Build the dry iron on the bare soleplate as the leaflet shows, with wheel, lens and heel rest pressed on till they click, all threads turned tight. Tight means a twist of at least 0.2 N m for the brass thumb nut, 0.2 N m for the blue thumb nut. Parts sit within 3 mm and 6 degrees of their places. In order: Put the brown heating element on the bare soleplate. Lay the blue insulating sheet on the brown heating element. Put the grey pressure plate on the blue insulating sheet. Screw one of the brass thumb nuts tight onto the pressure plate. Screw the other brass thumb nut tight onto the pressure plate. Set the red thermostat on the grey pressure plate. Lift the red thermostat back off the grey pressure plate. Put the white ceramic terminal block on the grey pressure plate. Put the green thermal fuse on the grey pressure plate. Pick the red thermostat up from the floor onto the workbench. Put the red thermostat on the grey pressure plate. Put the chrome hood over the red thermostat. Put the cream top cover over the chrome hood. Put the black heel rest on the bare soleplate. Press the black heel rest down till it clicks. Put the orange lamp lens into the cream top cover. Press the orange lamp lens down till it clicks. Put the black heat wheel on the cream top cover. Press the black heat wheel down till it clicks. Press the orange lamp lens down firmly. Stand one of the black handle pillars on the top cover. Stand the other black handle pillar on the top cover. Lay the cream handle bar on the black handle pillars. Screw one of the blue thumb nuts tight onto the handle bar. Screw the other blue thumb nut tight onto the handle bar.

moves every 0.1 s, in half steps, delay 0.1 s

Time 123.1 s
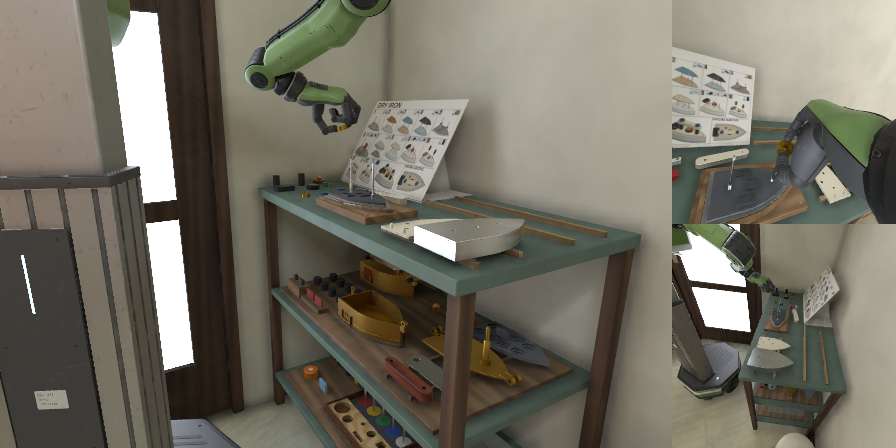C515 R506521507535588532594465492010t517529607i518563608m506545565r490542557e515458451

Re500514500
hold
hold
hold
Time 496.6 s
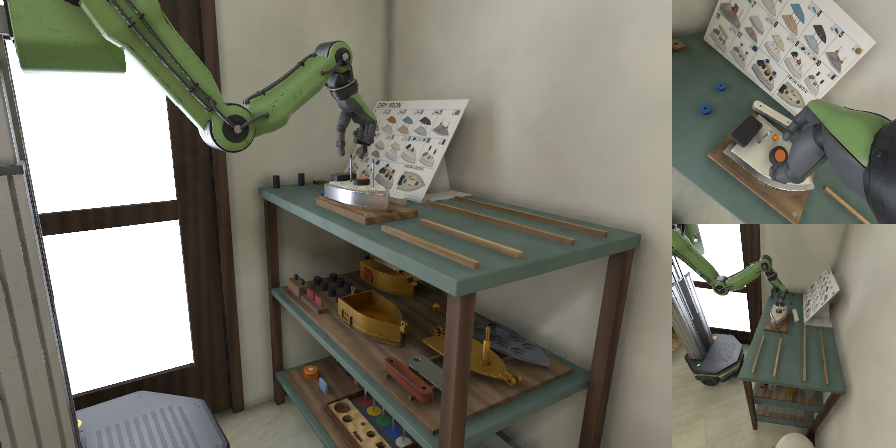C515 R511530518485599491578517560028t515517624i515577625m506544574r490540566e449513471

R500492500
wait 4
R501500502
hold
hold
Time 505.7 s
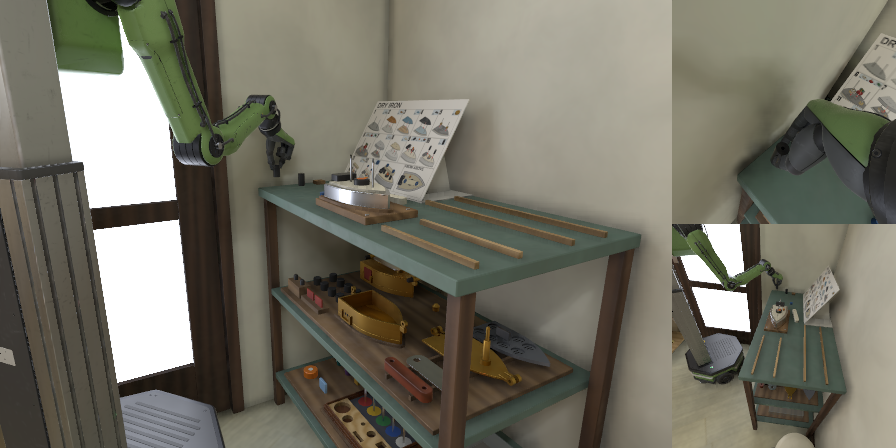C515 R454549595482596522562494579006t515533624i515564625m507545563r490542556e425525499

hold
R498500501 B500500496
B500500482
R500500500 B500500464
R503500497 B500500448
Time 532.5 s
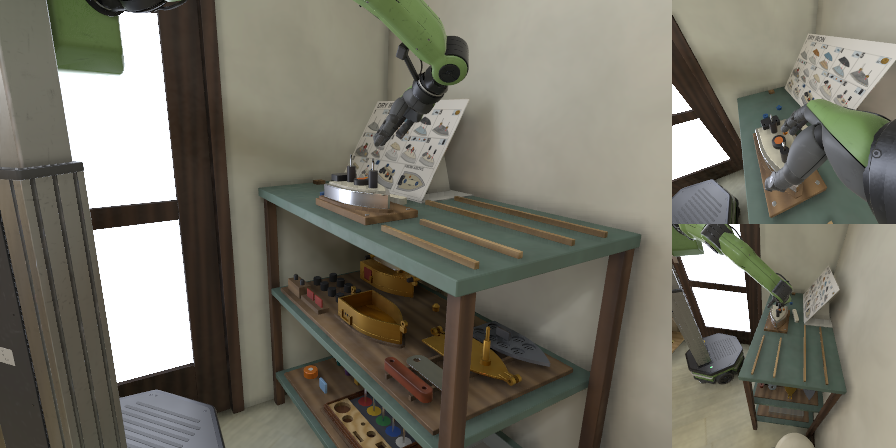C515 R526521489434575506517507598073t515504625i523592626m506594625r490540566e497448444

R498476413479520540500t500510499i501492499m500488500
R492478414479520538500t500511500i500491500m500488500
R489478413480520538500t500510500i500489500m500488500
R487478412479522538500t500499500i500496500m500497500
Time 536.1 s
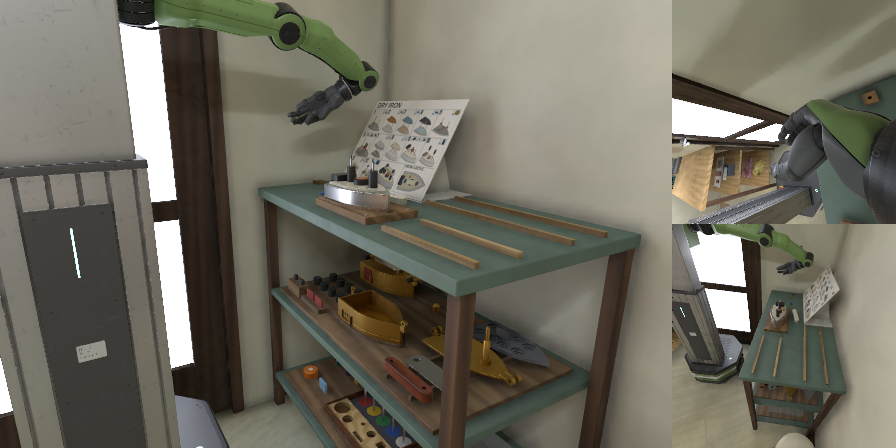C515 R469508575430526433454556569037t515521624i524573625m506573625r490540566e467457545

B500500539
B500500530
B500500521
B500500512
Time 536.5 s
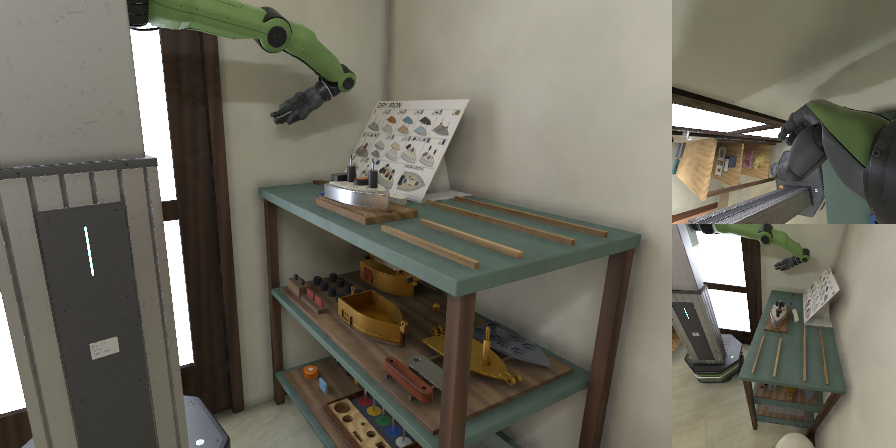C515 R459508583436526427448556565037t515521624i524573625m506573625r490540566e459457553

R503500497 B497500504
B486500500
B470500499
R505498494 B456500499
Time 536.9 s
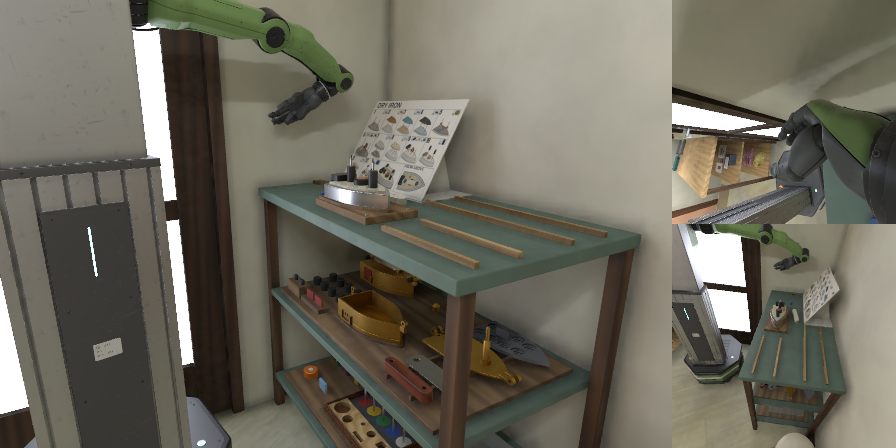C515 R460509581437526426448556564037t515521624i524573625m506573625r490540566e461458550

B448500499
B446500499
B450500500
B460500500
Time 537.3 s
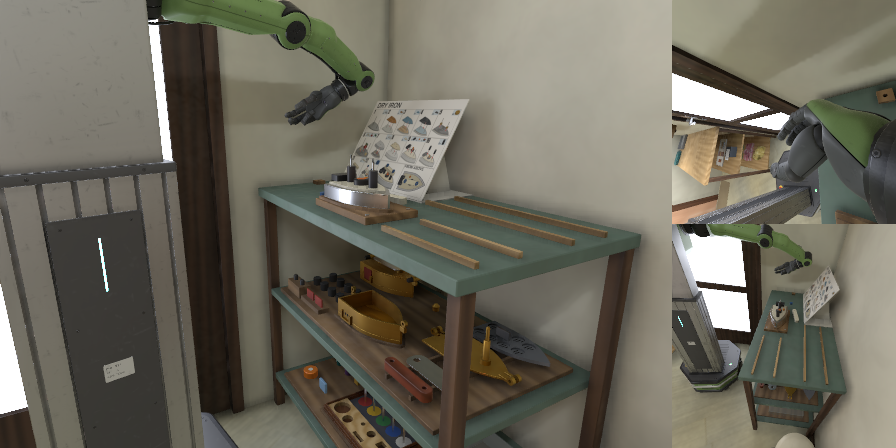C515 R476508562437526427448555565037t515521624i524573625m506573625r490540566e476458533

B475500500
B490500499
B499500494
B502500486
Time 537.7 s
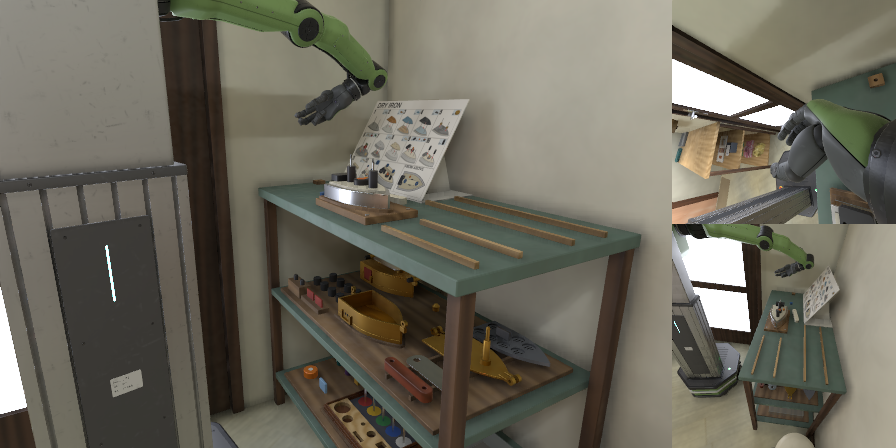C515 R480508556437526427448555565037t515521624i524573625m506573625r490540566e480458527

B501500476
R505498494 B500500467
B499500459
R501500497 B500500452
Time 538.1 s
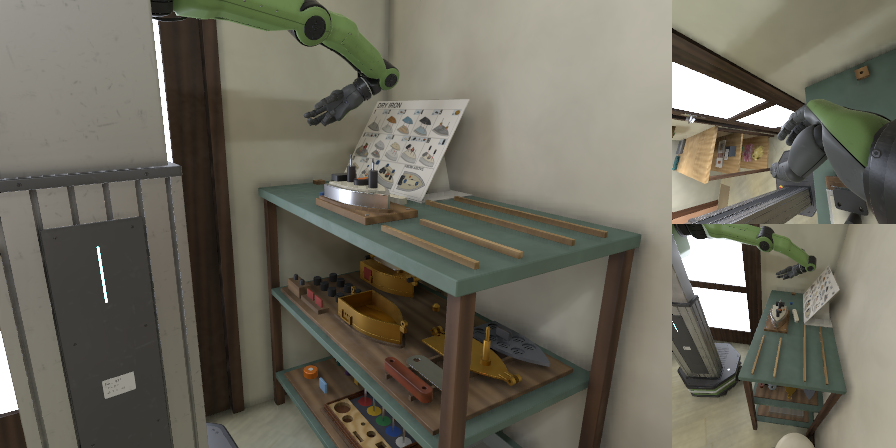C515 R491508548430526433454556569037t515521624i524573625m506573625r490540566e488458519

B500500445
R500500500 B500500438
B500500432
B500500427
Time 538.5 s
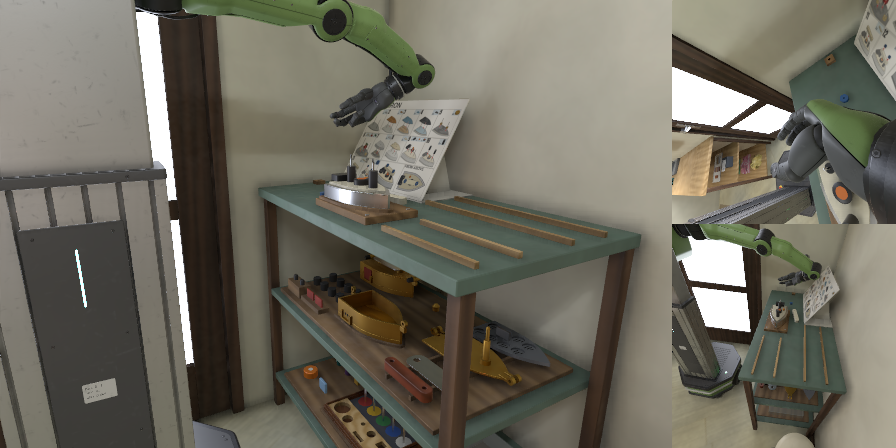C515 R509508528419526447467556576037t515521624i524573625m506573625r490540566e501458500

R501500497 B500500424
B500500421
B500500418
B500500417
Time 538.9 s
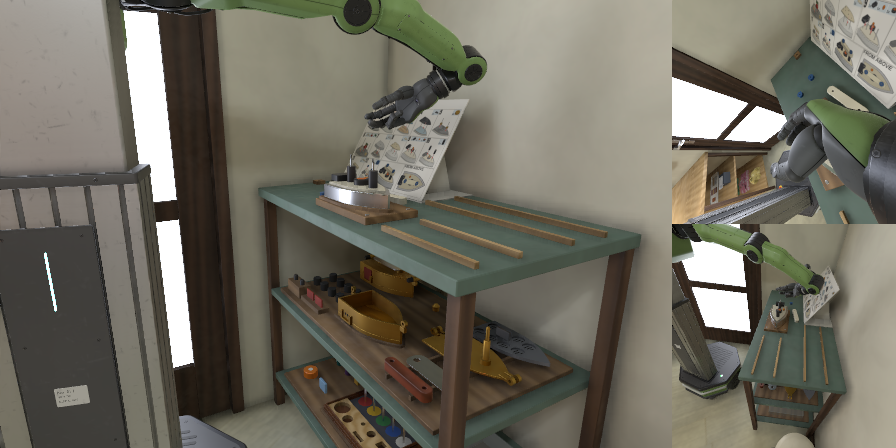C515 R527509497409526467486556582037t515521624i524573625m506573625r490540566e513458472

B500500417
B500500417
B500500419
B500500423
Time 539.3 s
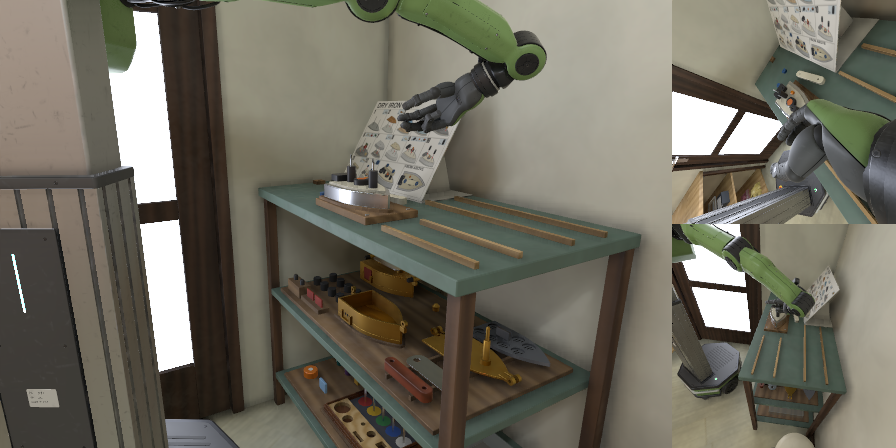C515 R538509462404526491507556583037t515521624i524573625m506573625r490540566e518458440

B500500427
B500500431
B500500437
B500500443
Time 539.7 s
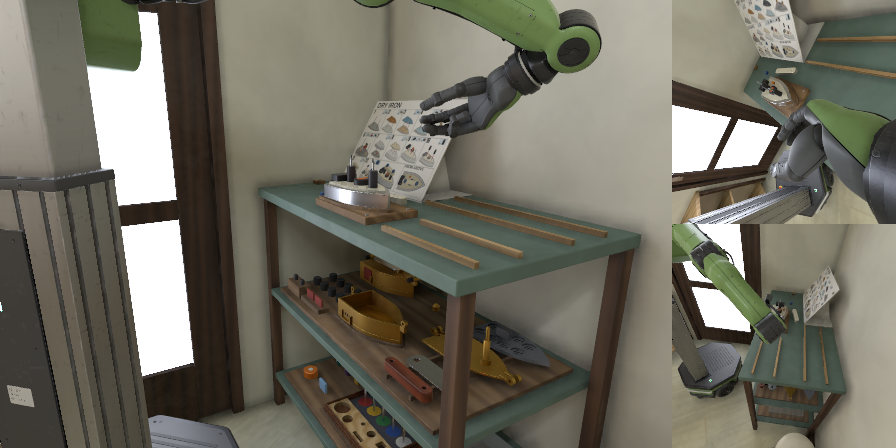C515 R540509434404526509522556580037t515521624i524573625m506573625r490540566e517458420

R499498503 B500500450
B500500458
B500500466
B500500475
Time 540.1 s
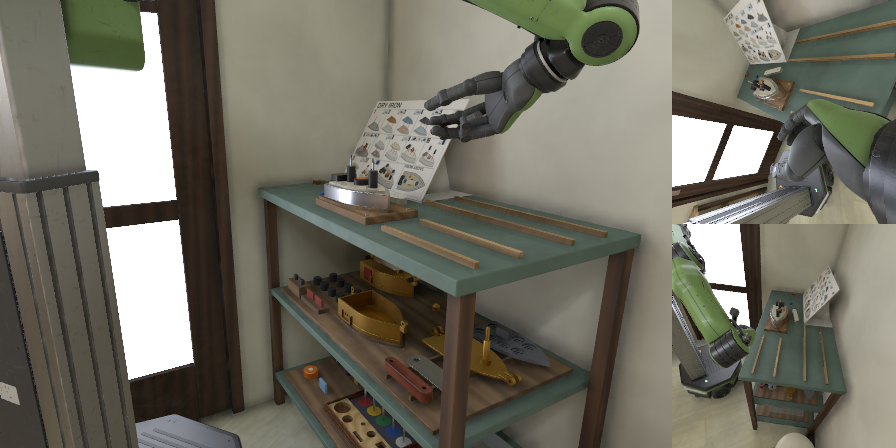C515 R538508411406526523534556576037t515521624i524573625m506573625r490540566e512458398

R501500504 B500500484
B500500493
R499500504
hold
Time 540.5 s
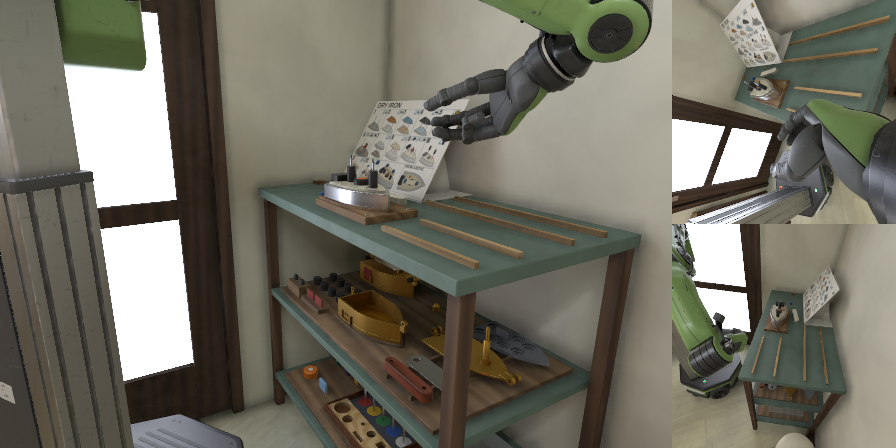C515 R537508407407526526536556575037t515521624i524573625m506573625r490540566e511458394

hold
hold
hold
R500492500e500492500
R500476500e500478500
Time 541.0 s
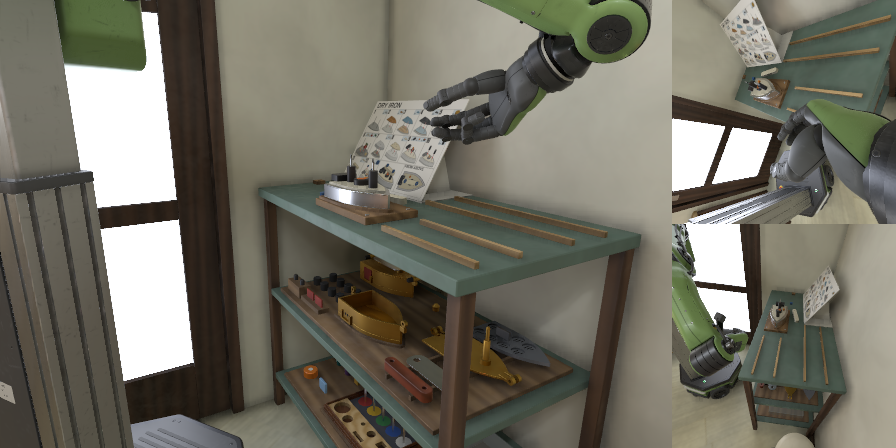C515 R537508407407526526536556575037t515521624i524573625m506573625r490540566e511457394

R498460501e500464500
R498450501e500456500
R498448501e501454502
R498454501e500454500
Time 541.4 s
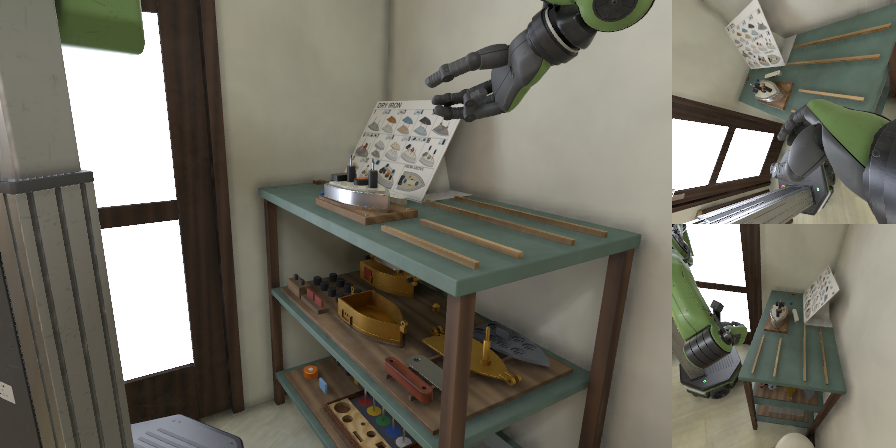C515 R537499407407526526536556575037t515521624i524573625m506573625r490540566e511451395

R499466503e499458498
R498482501e499476498
hold
hold
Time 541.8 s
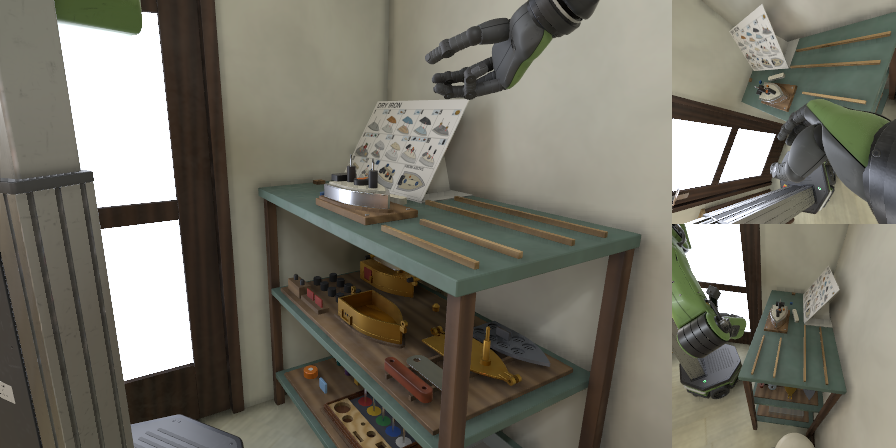C515 R537493407407526526536556575037t515521624i524573625m506573625r490540566e511442394

hold
hold
R522516518508510485500
R544534534513520469500
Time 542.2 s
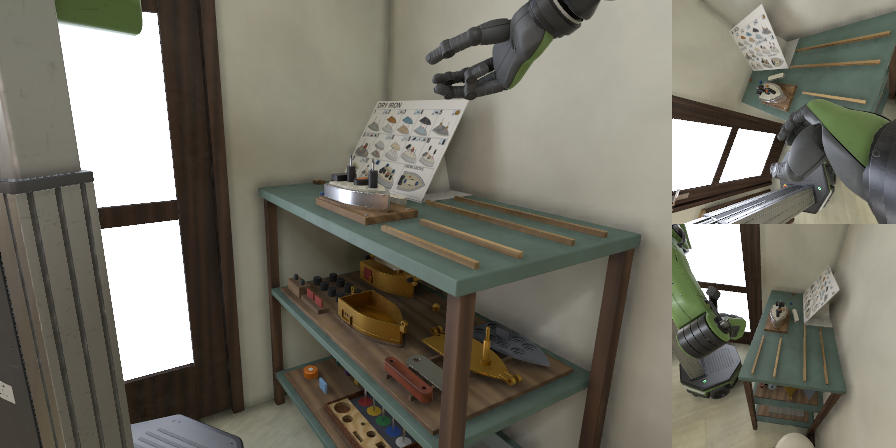C515 R539495409409529529540553575037t515521624i524573625m506573625r490540566e510443394

R554544539515524462500
R556548539517524461500
R556554543516524459500
R555558548515524460500
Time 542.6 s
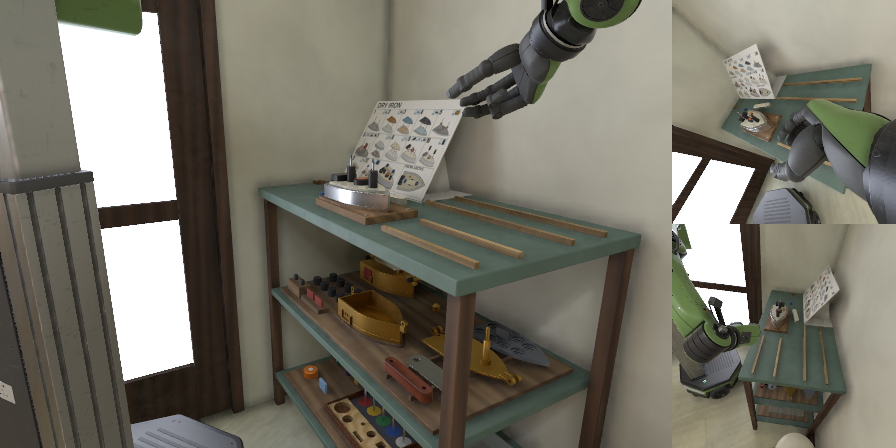C515 R551506418426548548565528571037t515521624i524573625m506573625r490540566e508448392

R552560553515526460500
R552564557515526460500
R547566563511524461500
R542566566507524462500
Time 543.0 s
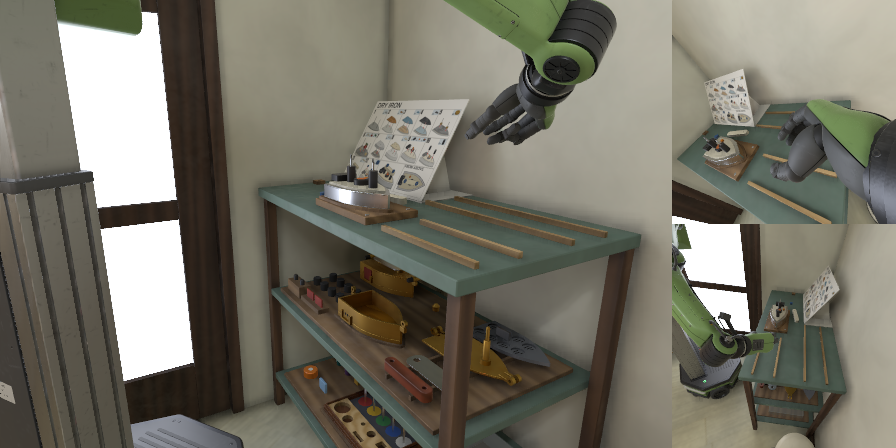C515 R563519431452560564580501559037t515521624i524573625m506573625r490540566e505457391

R539564570506524465500
R534564573504524465500
R529562579500524466500
R527560584497524470500
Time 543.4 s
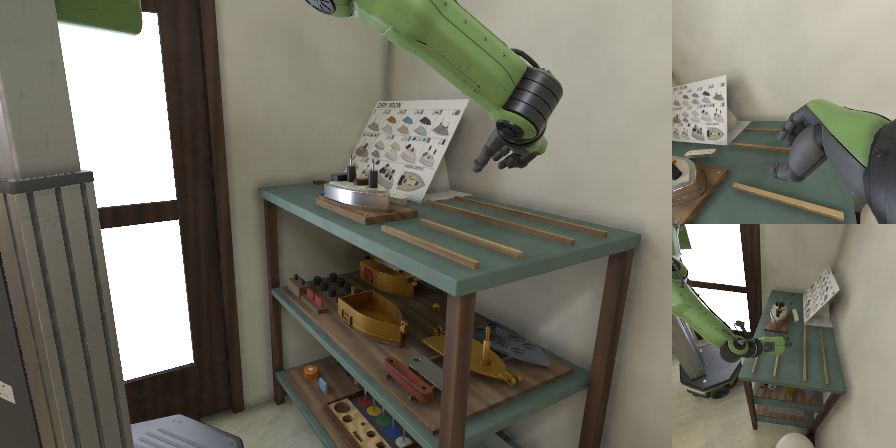C515 R571533447480567572587478545037t515521624i524573625m506573625r490540566e501468393

R521556588493524473500
R514552592490524474500
R507546596486522477500
R504542597483522480500
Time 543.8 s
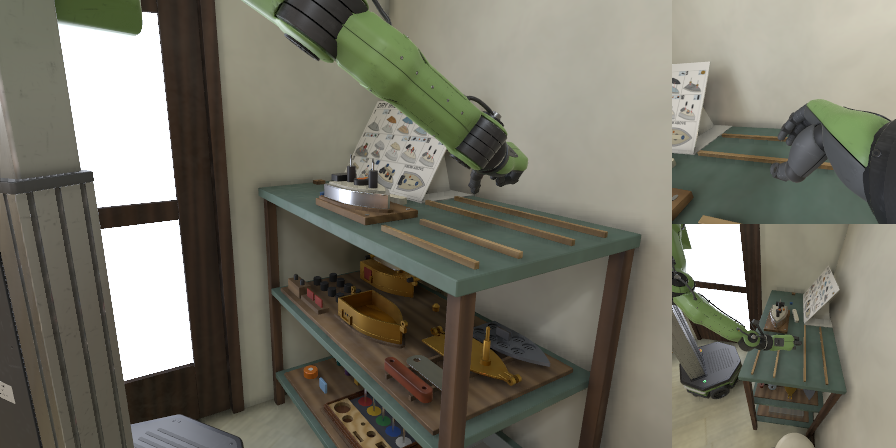C515 R575544466505573568588464532037t515521624i524573625m506573625r490540566e497481399

R498536601480520483500
R491530604479518486500
R483522604476514489500
R476516604471512494500
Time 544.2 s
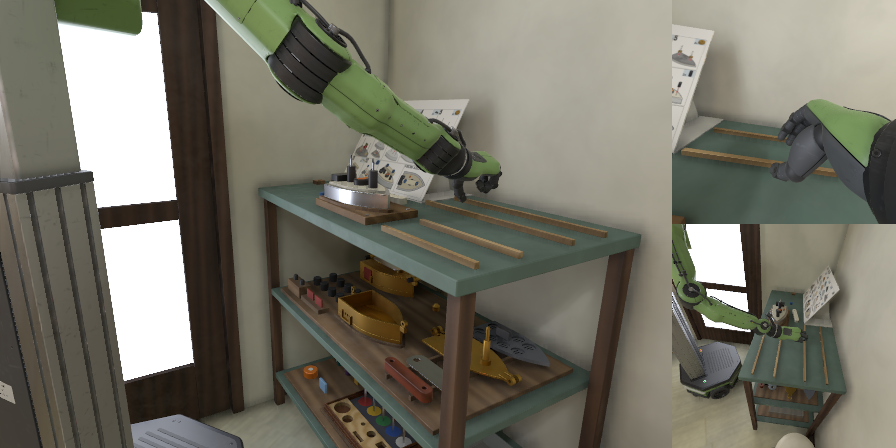C515 R574551488521581555588460526037t515521624i524573625m506573625r490540566e492493412

R470508604470510497500
R461504602469504501500
R451500597468500504500
R445498591469494508500
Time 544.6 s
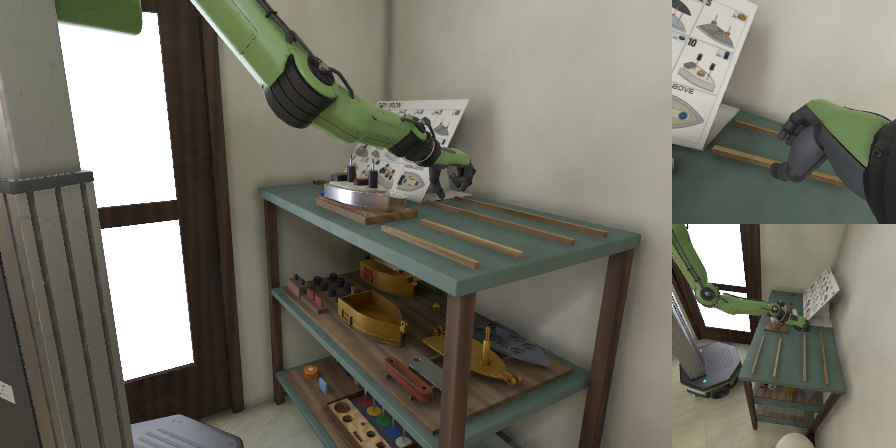C515 R566553509522591534589467532037t515521624i524573625m506573625r490540566e487500429

R437496587469490508500
R430498583469486510500
R426498578474482510500
R425500574476478510500
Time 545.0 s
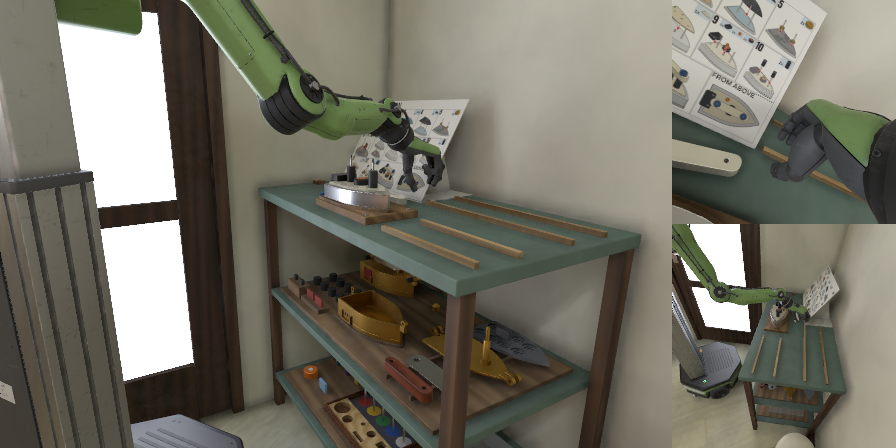C515 R552552526513598515587481546037t515521624i524573625m506573625r490540566e482503446

R428504571480476509500
R433506565484478509500
R443508554488482508500
R458506540493486504500
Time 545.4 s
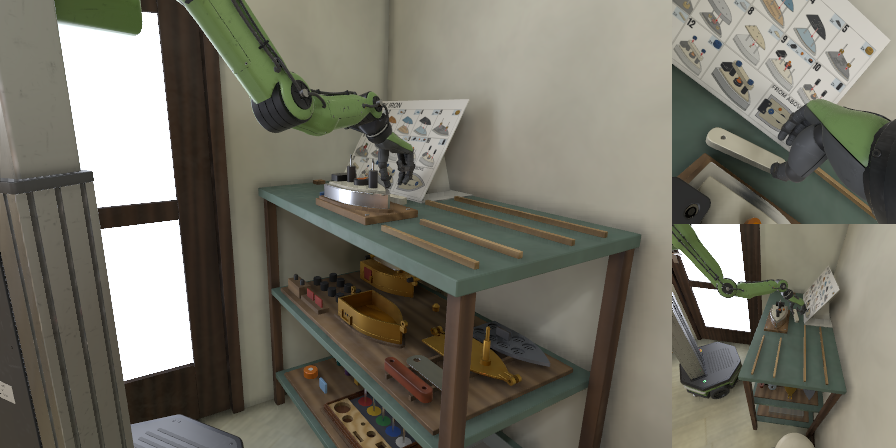C515 R537553539506600504579493561037t515521624i524573625m506573625r490540566e476503459

R477504520497492503500
R492502507
hold
hold
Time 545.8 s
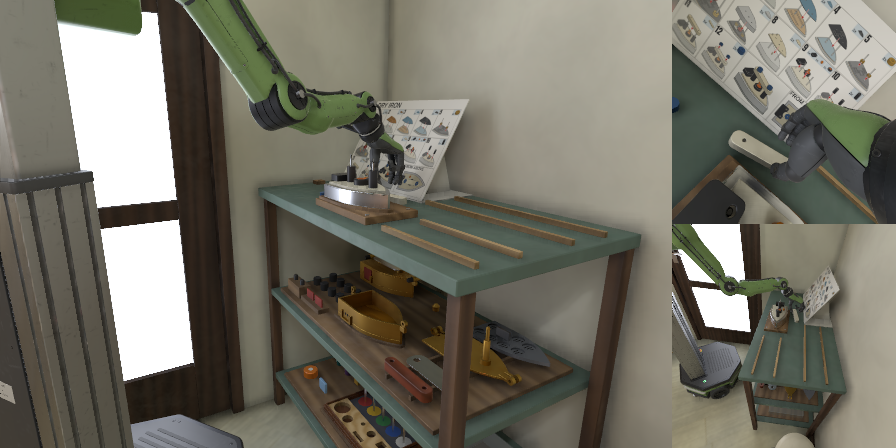C515 R534554542504600502577495564037t515521624i524573625m506573625r490540566e475503462

hold
hold
R499500498
R501500497
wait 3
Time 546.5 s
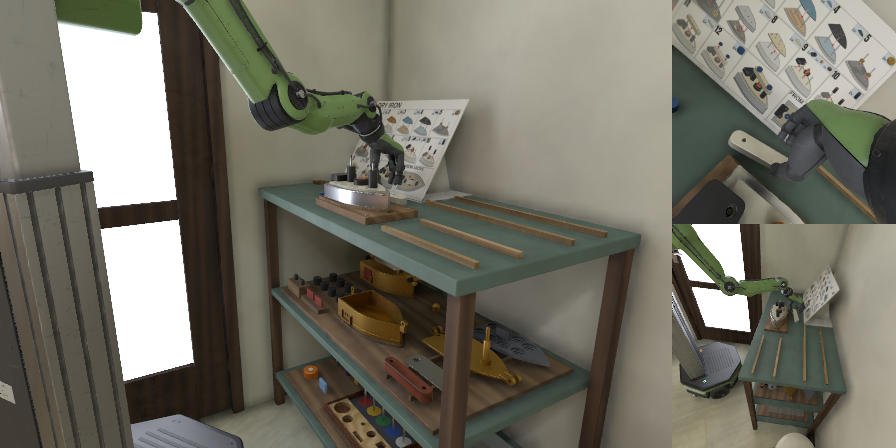C515 R535554542504600503577495564037t515521624i524573625m506573625r490540566e475503462

R500512506500498500500
R500522513502496499500
R499524511
R499520504
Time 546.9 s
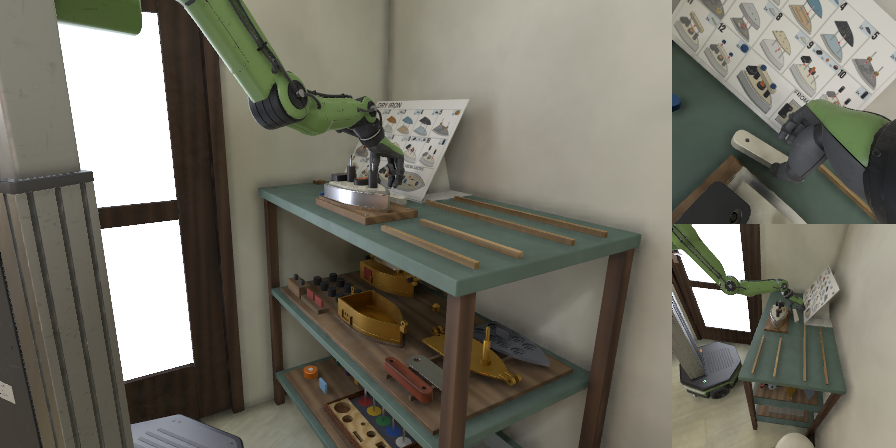C515 R535557543505600503575494565037t515521624i524573625m506573625r490540566e475502463

R500520500
R499520498500500500500
R499518498
R500514500500500500500
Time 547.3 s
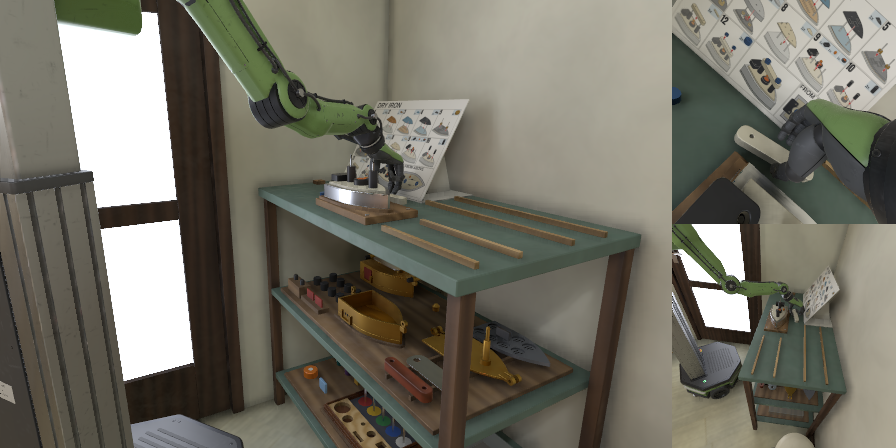C515 R534561543504600504575494566037t515521624i524573625m506573625r490540566e475502464

R499508503
R498506501
hold
R500502500
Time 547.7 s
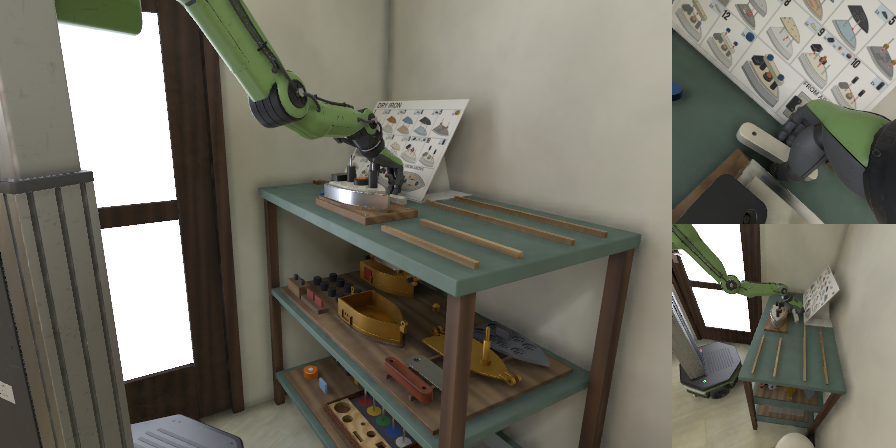C515 R534563543504600504575495566037t515521624i524573625m506573625r490540566e475502465

Rt500503500i500497500m500497500
Rt500504500i500496500m500496500
Ri500496500m500496500
Rt500504500i500496500m500496500
Ri500496500m500496500
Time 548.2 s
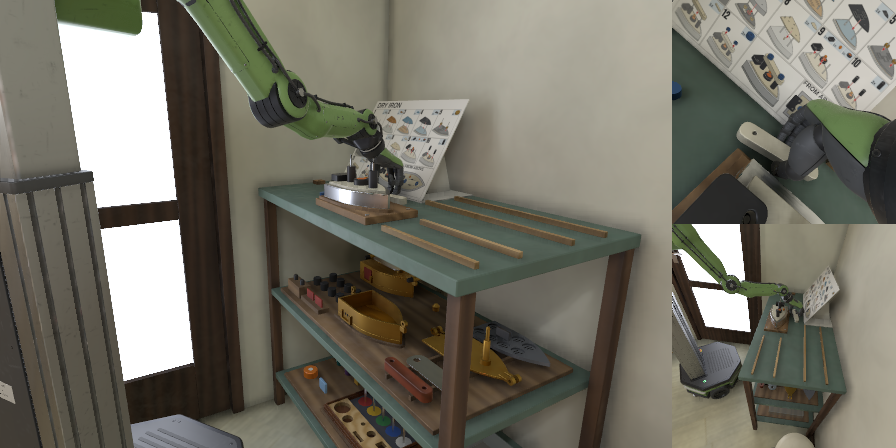C515 R534563543504600504575495566030t515524624i524569625m506569625r490540566e475502465

Rt500503500i500496500m500496500
Rt500498500i500498500m500496500
Rt500503500i500499500m500499500
Rt501511498i499497499m500497499r500500497
Rt501518496i499494498m500495498
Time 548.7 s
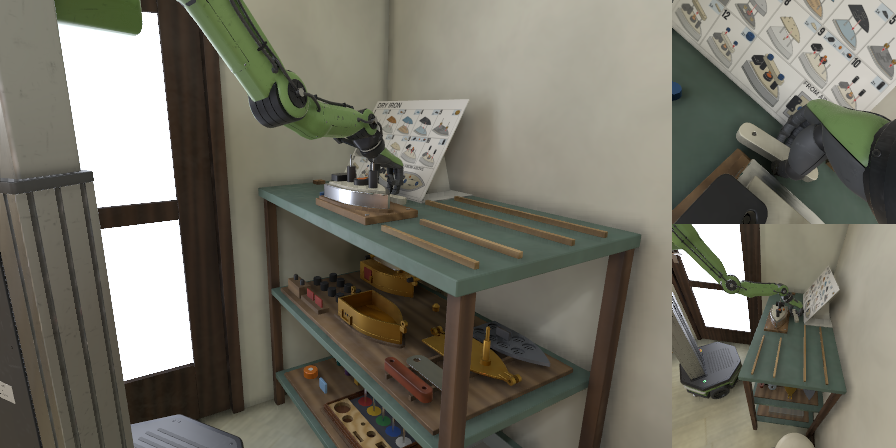C515 R534563543504600504575495566026t515525624i524566625m506565625r490540566e475502465

Ri499493498m500494497r500500497
Rt501516496i499490498m500492497r500500497
Rm500491497r500500497
Rr500500497
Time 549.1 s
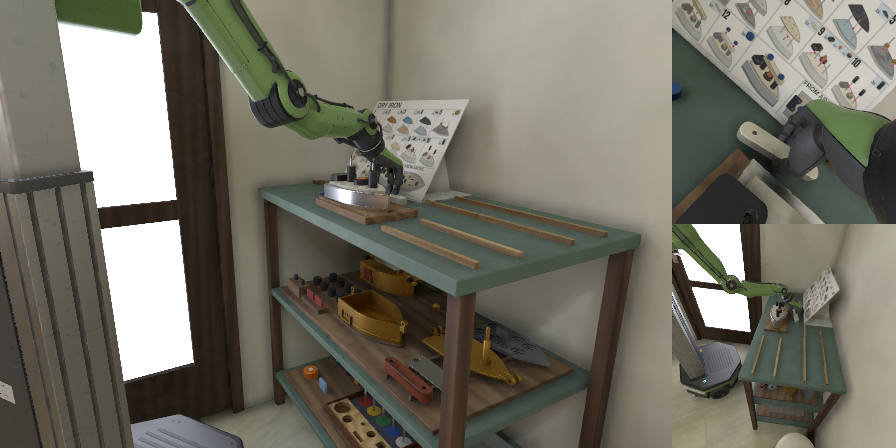C515 R534563543504600504575495566023t515527624i523565625m506566625r490540562e475502465

Rm500492497r500501497
hold
R500498500t501517495i499492497r500501497
R500496500
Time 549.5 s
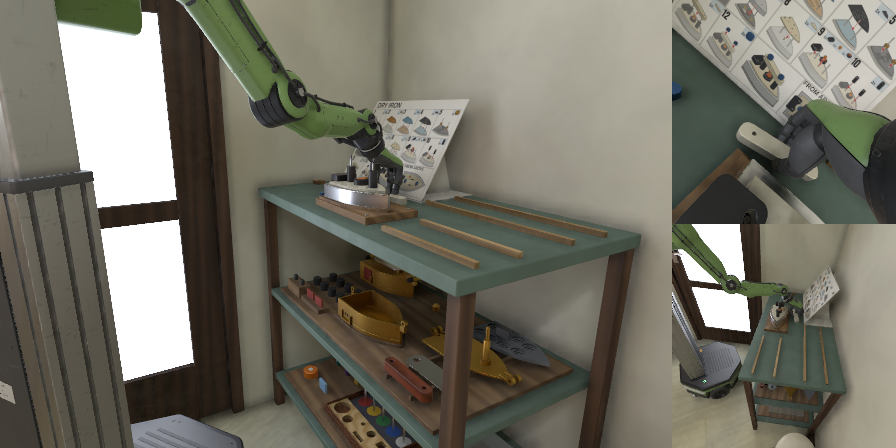C515 R534563543504600504575495566023t515527624i523565626m506565625r490541559e475502465

R500492500
R500486500i499492498r500501499
R500480500
R500478500
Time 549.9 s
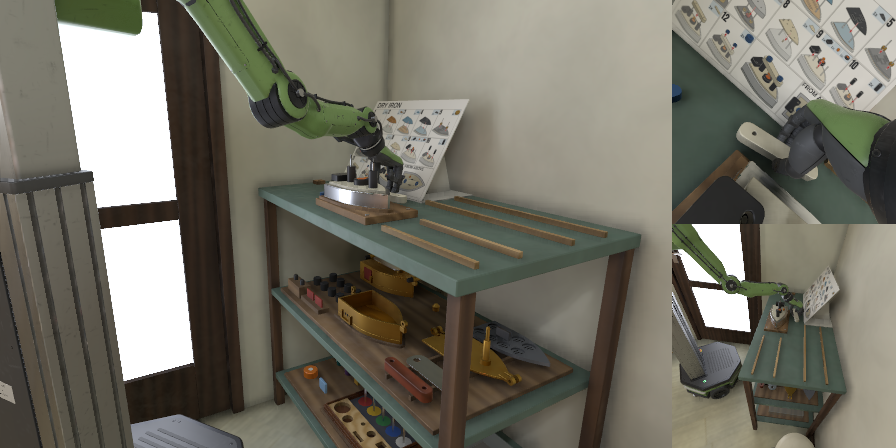C515 R534561543504600504575494566023t515527624i524565625m507565625r490542556e475502464

R500472500
R500462500500502500500
R500446500500504500500
R500436500500504500500
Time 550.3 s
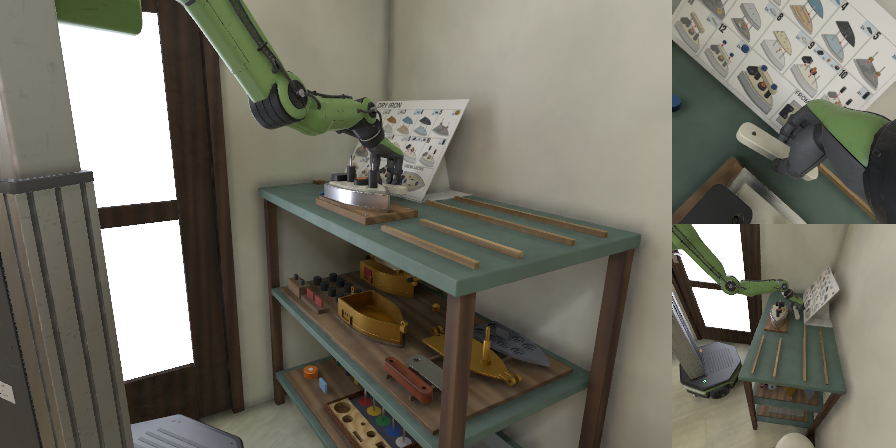C515 R535554543505600504576494565023t515527624i524565625m507565625r490542556e475502463

R498440501500504500500
R498452501
R498474501
hold
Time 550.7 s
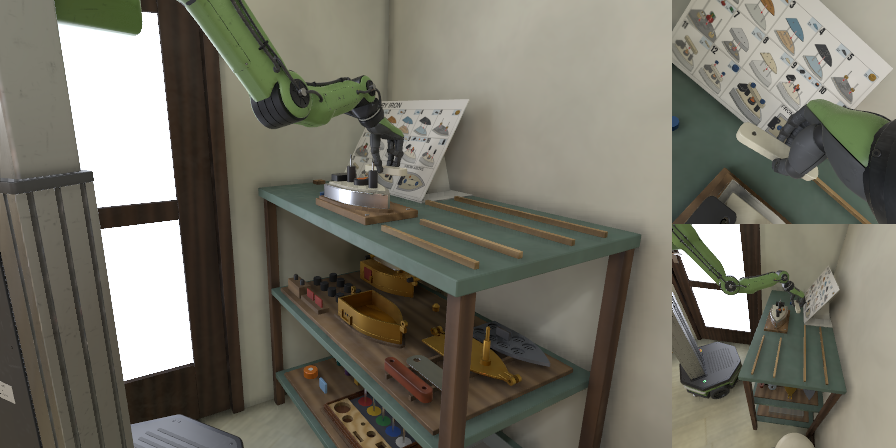C515 R534542543505600504578494563023t515527624i524565625m507565625r490542556e476502462

R500500500
hold
R500498500500500500500 B500500501
B500500510
B500500523
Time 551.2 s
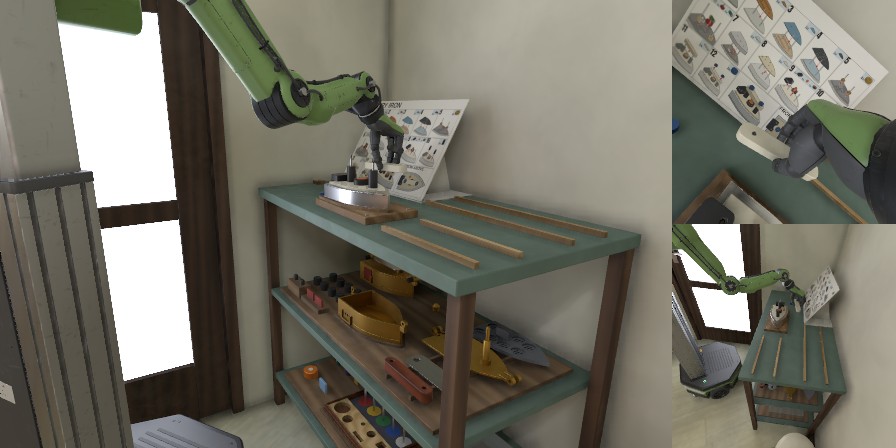C515 R534542544505600503577494563023t515527624i524565625m507565625r490542556e476502463

R499500503 B500500532
B500500527
hold
hold
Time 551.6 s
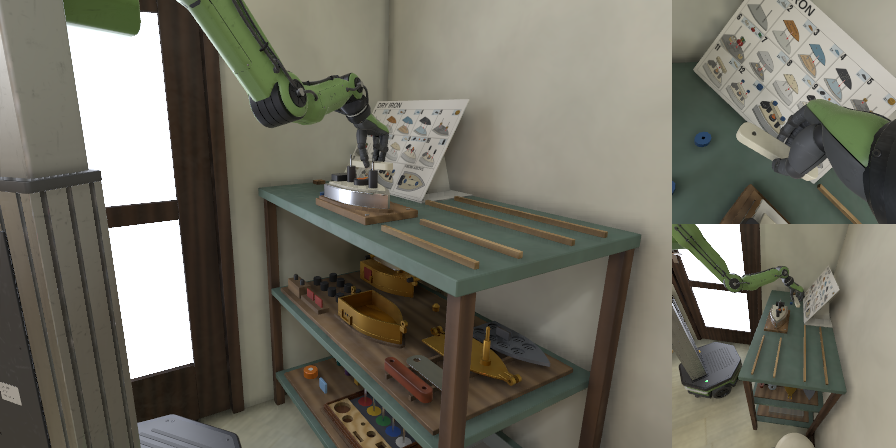C515 R525542555505600504572494569023t515527624i524565625m507565625r490542556e474502469

hold
hold
R498500501
hold
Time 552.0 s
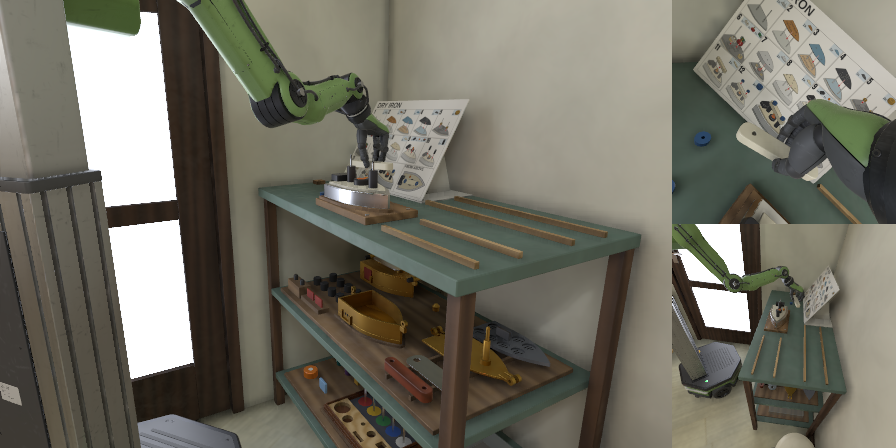C515 R526542554505600504573494569023t515527624i524565625m507565625r490542556e474502469

hold
R498486488500504500500t502517495m499492497r500501499
R496472474498508501500
R496458459498510501500
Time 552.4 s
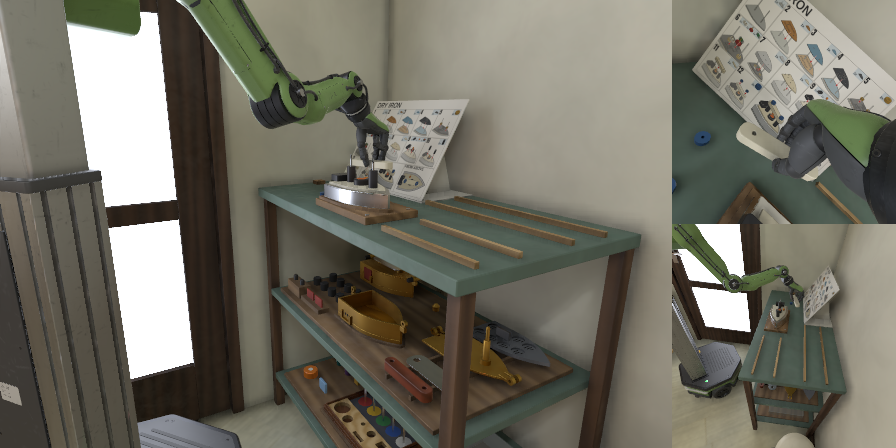C515 R525540552504600503574495567023t515527624i524565625m506565625r490543555e475503467

R493452450498514501500
R488450437498516501500
R485452427498518501500
R481458420499518498500
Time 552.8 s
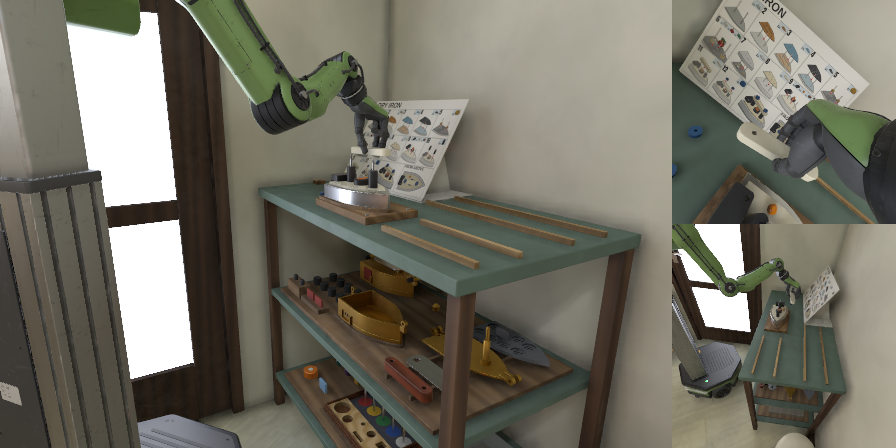C515 R523529539504600502581495558023t516527624i524565625m506565625r490543555e477505457

R478466417499516498500
R475482420501514497500
R477496428501510497500
R481508441501506497500
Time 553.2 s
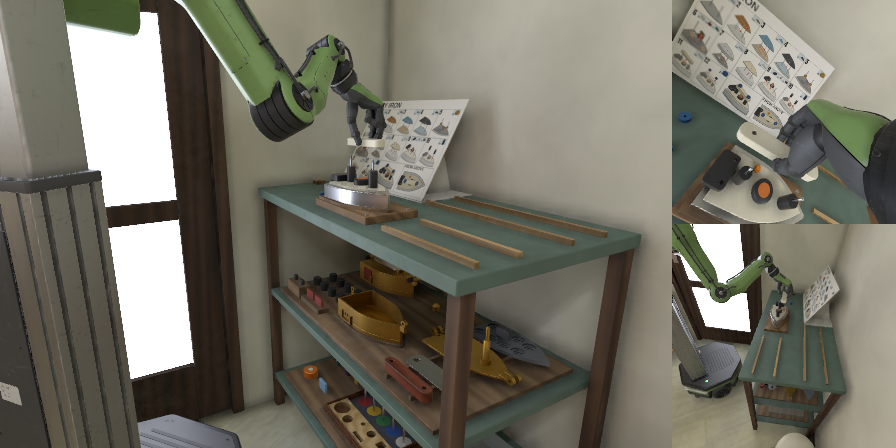C515 R519525522507600503587492549023t516527624i524565625m506565625r490543555e479506441

R487512458499502498500
R491510480499500498500
R496504495
hold
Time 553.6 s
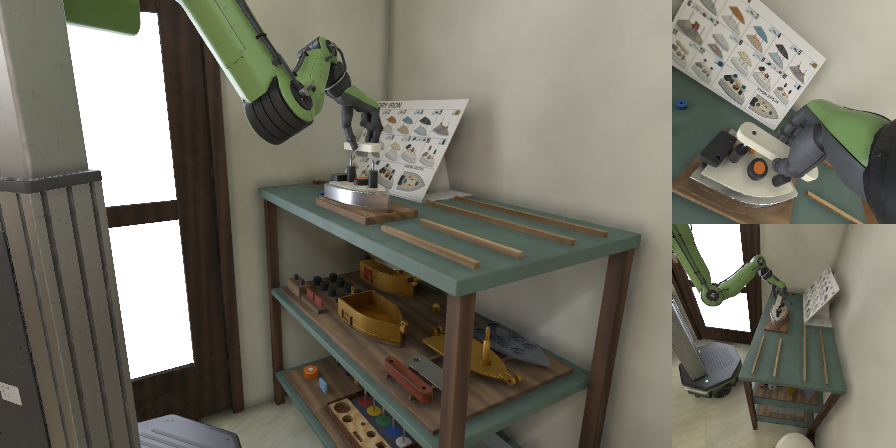C515 R517527516508600503587491548023t516527624i524565625m506565625r490543555e479506433

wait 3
R498500501
R498500501500500500500
hold
hold
R500506500
R500514500500498500500
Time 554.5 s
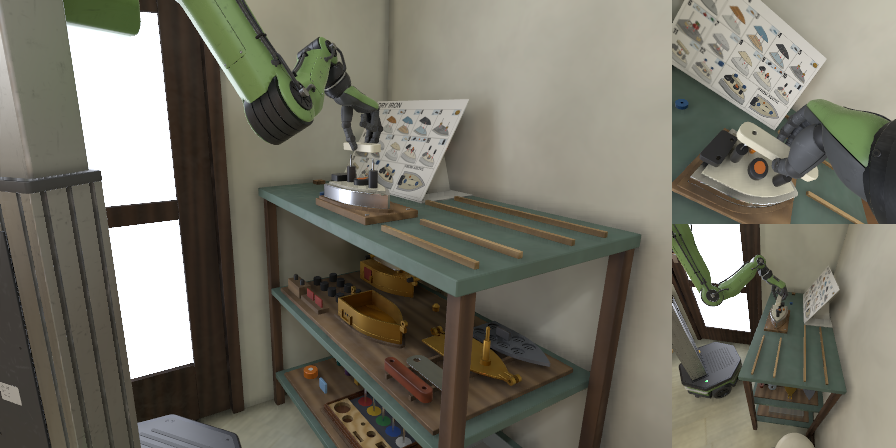C515 R517527516508600503587491548023t516527624i524565625m506565625r490543555e479506434

R500514500
R498510501
R498506501501500502500
R500506500
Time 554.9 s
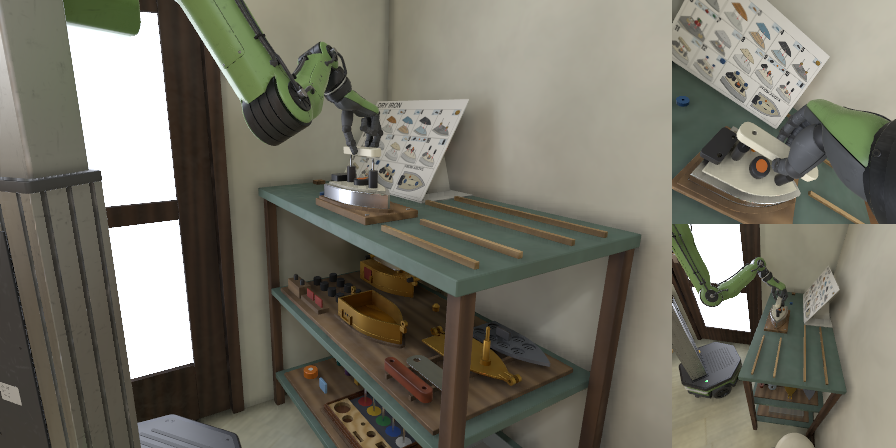C515 R517530516508600503587492549023t516527624i524565625m506565625r490543555e478507433

R500508500
R500510500
R500514500501500502500
R500520500
